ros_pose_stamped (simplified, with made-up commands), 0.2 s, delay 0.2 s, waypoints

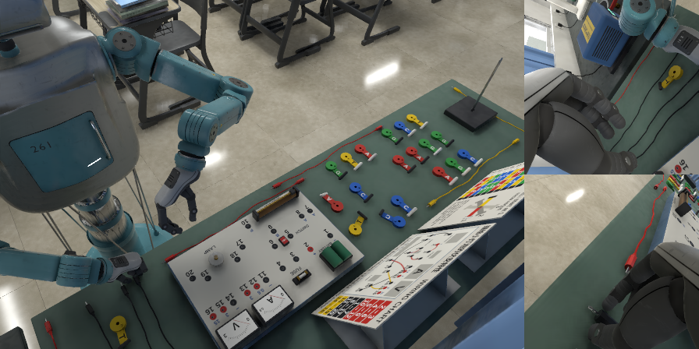R 380 -2 16, 0 0 -100, -3 100 0, 9, tips 15 29 124, 15 64 125, 6 44 74. L 487 148 302, 35 3 -94, -9 100 0, 26, tips 15 -26 124, 24 -67 125, 6 -67 125. Base. Camera 963 14 1026, -52 38 -77, 59 81 1
right_pose: {position: {x: 0.3799, y: -0.0017, z: 0.0159}, orientation: {x: 0.016, y: -1.000, z: 0.000, w: 0.002}}
right_gripper: {position: 0.0094}
right_thumb: {thumb_x: 0.0149, thumb_y: 0.0293, thumb_z: 0.1240}
right_index: {index_x: 0.0153, index_y: 0.0638, index_z: 0.1253}
right_middle: {middle_x: 0.0064, middle_y: 0.0436, middle_z: 0.0741}
left_pose: {position: {x: 0.4871, y: 0.1483, z: 0.3015}, orientation: {x: -0.045, y: 0.983, z: 0.007, w: 0.176}}
left_gripper: {position: 0.0258}
left_thumb: {thumb_x: 0.0153, thumb_y: -0.0264, thumb_z: 0.1243}
left_index: {index_x: 0.0237, index_y: -0.0675, index_z: 0.1253}
left_middle: {middle_x: 0.0060, middle_y: -0.0670, middle_z: 0.1253}
base: {forward: 0.0000, left: 0.0000, turn_left: 0.000}

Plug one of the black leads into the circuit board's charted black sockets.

right_pose: {position: {x: 0.3801, y: -0.0015, z: 0.0107}, orientation: {x: 0.009, y: -1.000, z: -0.003, w: 0.000}}
right_gripper: {position: 0.0025}
right_thumb: {thumb_x: 0.0149, thumb_y: 0.0323, thumb_z: 0.1240}
right_index: {index_x: 0.0153, index_y: 0.0588, index_z: 0.1253}
right_middle: {middle_x: 0.0063, middle_y: 0.0436, middle_z: 0.0740}
left_pose: {position: {x: 0.4867, y: 0.1478, z: 0.3015}, orientation: {x: -0.050, y: 0.983, z: 0.006, w: 0.174}}
left_gripper: {position: 0.0262}
left_thumb: {thumb_x: 0.0154, thumb_y: -0.0264, thumb_z: 0.1244}
left_index: {index_x: 0.0238, index_y: -0.0669, index_z: 0.1254}
left_middle: {middle_x: 0.0060, middle_y: -0.0678, middle_z: 0.1254}
base: {forward: -0.0002, left: 0.0007, turn_left: -0.001}
